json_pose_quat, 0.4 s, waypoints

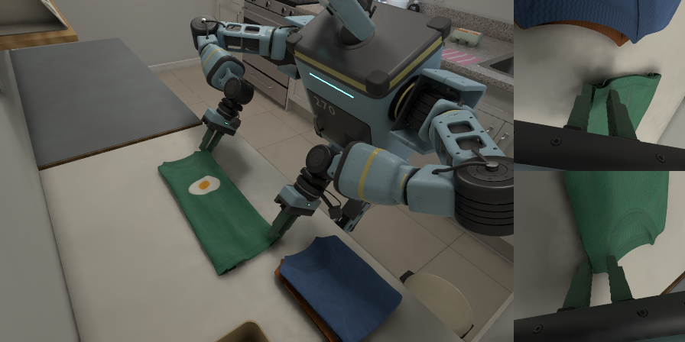R 460 -203 29, 56 -1 -83, 83 -2 56, 20. L 475 192 28, 57 0 -82, 82 -1 57, 20. Base. Camera 816 536 626, -47 -60 -65, -82 57 6
{"right": {"position": [0.460, -0.203, 0.029], "rotation": [0.210, 0.682, 0.670, 0.207], "gripper": 0.020}, "left": {"position": [0.475, 0.192, 0.028], "rotation": [0.213, 0.678, 0.671, 0.213], "gripper": 0.020}, "base": [0.000, 0.000, 0.000]}

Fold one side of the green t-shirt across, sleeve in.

{"right": {"position": [0.429, -0.198, 0.058], "rotation": [0.088, 0.721, 0.681, 0.090]}, "left": {"position": [0.442, 0.187, 0.056], "rotation": [0.093, 0.718, 0.683, 0.097]}}
